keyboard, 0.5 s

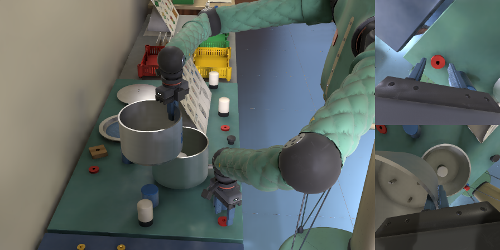R -47 808 1396, 1 100 2, 70 -2 71, 6. L 118 1026 1142, 0 100 0, -51 0 86, 55. Base. Camera 1058, 0 52 86, 100 0 0

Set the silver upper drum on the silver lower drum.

R> d6 f2 w3 x6
